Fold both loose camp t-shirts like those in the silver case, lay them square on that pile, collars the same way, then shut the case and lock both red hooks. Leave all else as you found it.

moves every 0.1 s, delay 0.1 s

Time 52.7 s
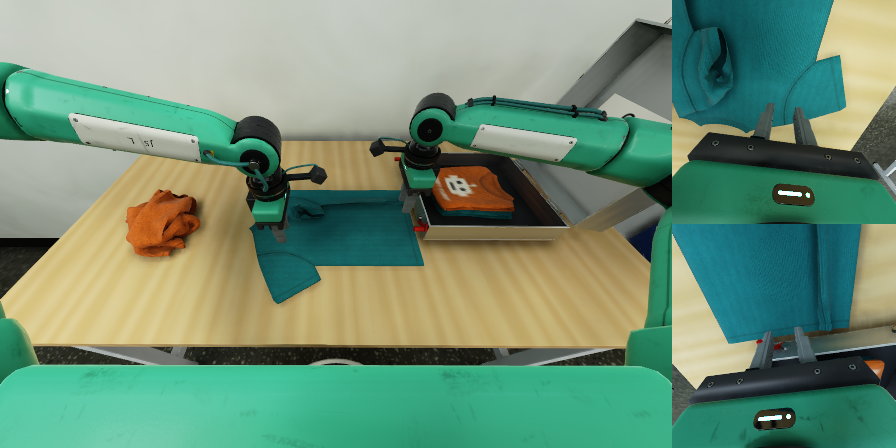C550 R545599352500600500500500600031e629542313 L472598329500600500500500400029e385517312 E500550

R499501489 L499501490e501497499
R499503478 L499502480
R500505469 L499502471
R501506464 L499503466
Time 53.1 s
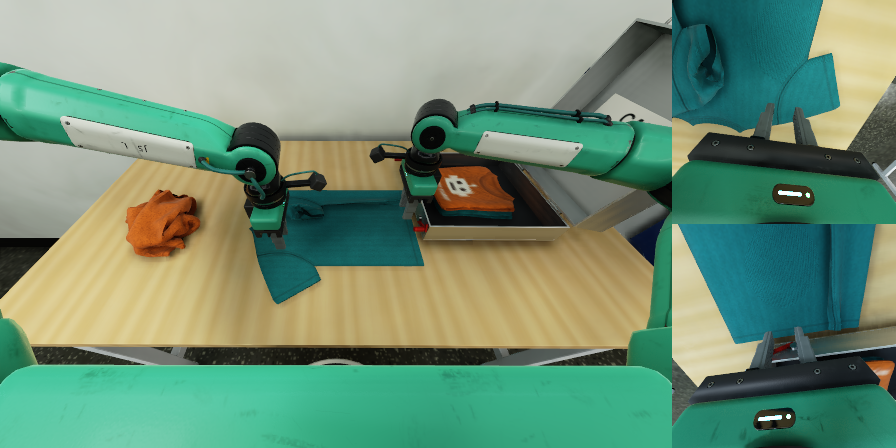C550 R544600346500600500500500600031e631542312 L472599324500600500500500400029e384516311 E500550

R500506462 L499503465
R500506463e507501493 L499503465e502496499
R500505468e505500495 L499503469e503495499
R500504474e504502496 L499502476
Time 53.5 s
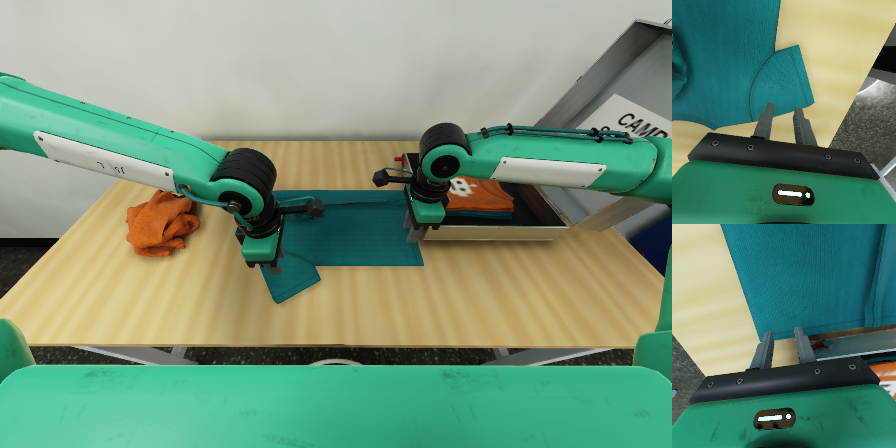C550 R545603331500600501500499600031e635544308 L472601310500600500500500400029e384515311 E500550

R500502485499500500500e502501498 L500501486
hold
R499499499
hold
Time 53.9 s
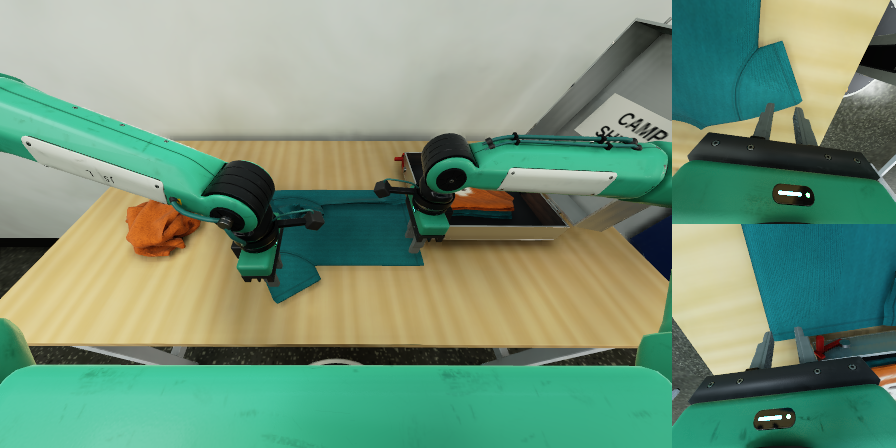C550 R545603326500600500500500600031e636543307 L472601305500600500500500400029e385513311 E500550

hold
hold
L500499509
L500499521500499500496
L500500534
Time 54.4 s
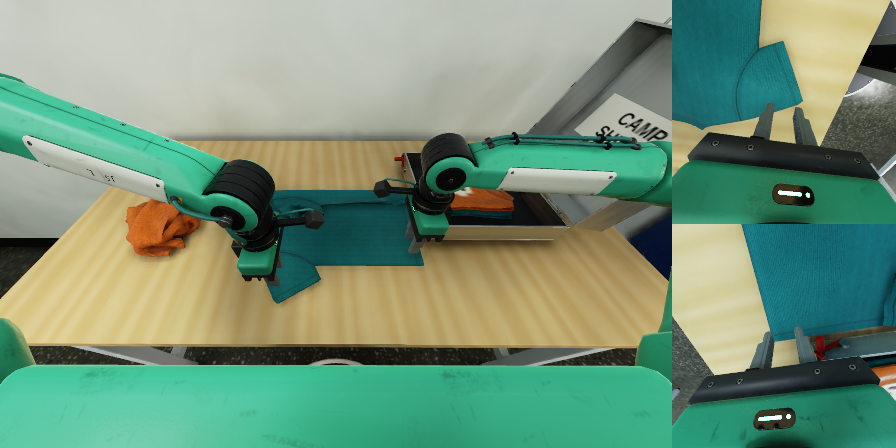C550 R545603326500600500500500600031e636543307 L472601306500600500500500400029e385514311 E500550

L500500544500500500495
L500500551e505507506
L501500553501500500496e508505508
L502501553e510507510
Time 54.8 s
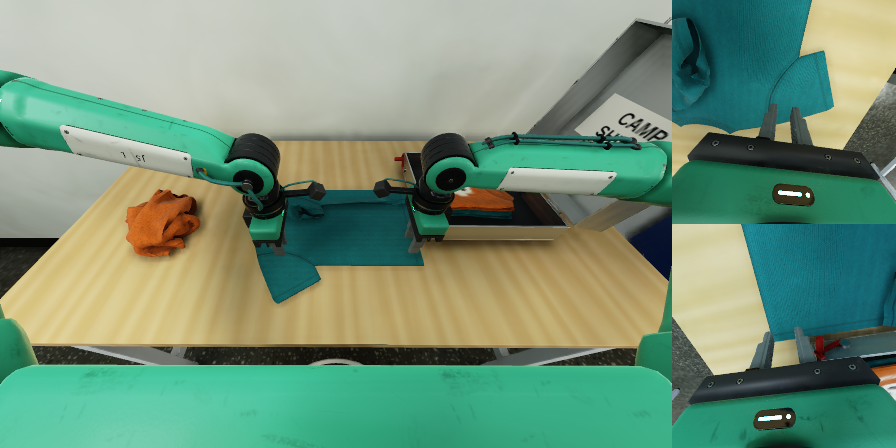C550 R545603326500600500500500600031e636543307 L472601324500600499501499400020e384517312 E500550

L501501553501500500496e512509511
L501502553e513509512
R500499499 L502502552501500500497
L502503551
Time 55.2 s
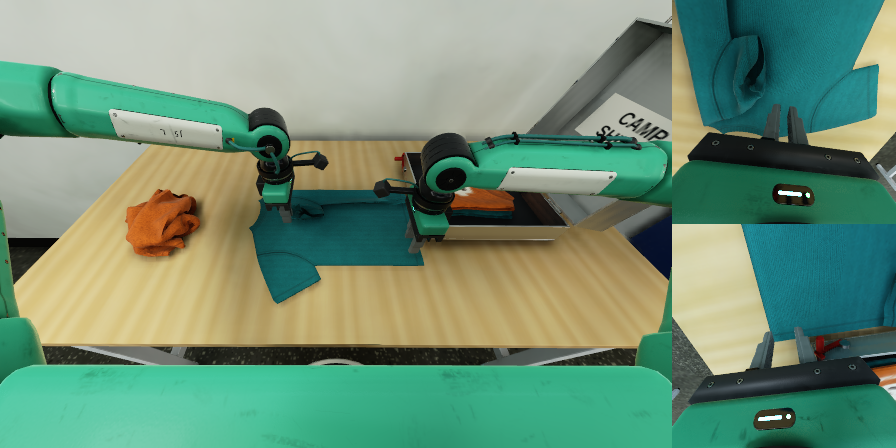C550 R545603326500600500500500600031e636543307 L472602347500600499501499400012e389520316 E500550

L502505550
L501512546
L501519538e520515515
L501521518
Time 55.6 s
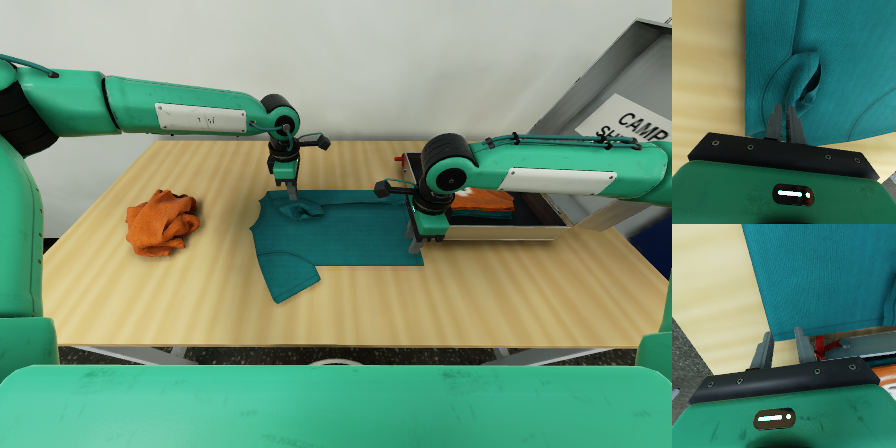C550 R545603325500600500500500600031e636543307 L473605369500600499501499400008e396526323 E500550

L501517499
L500510493
L500503496
hold
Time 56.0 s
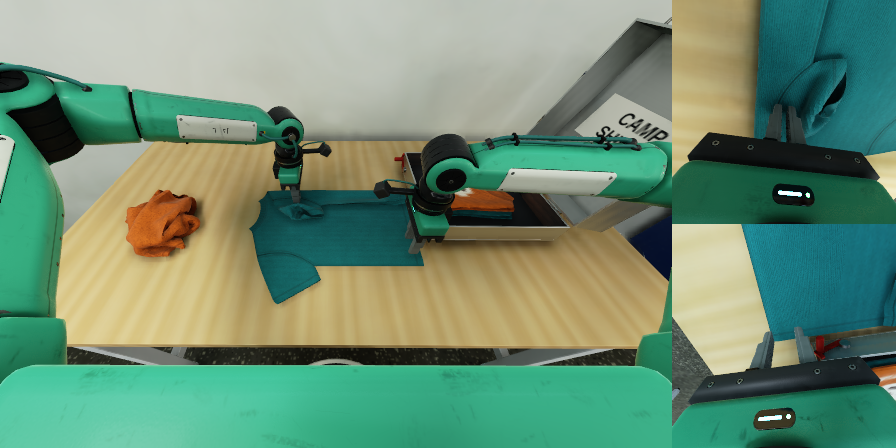C550 R545604325500600500500500600031e636543307 L473613372500600500501500400008e398529325 E500550

hold
L499499494
L499500488
L498500482
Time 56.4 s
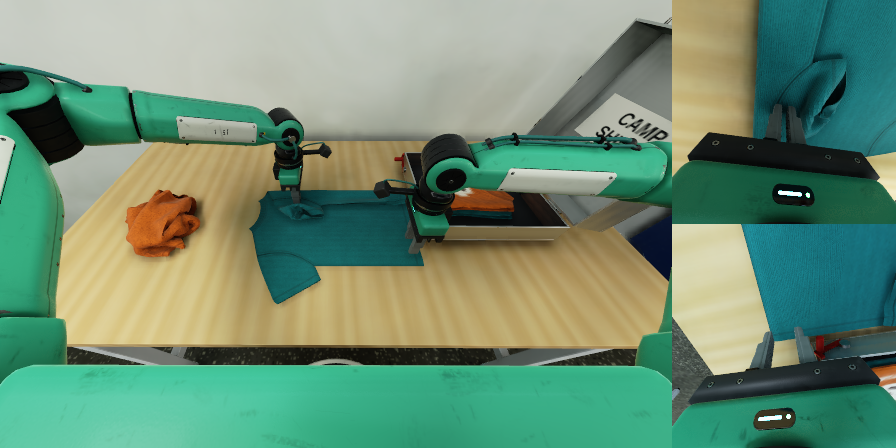C550 R545604325500600500500500600031e636543307 L473613371500600500501500400008e398529324 E500550

L498500477
L498500472
L498500470
L497500469
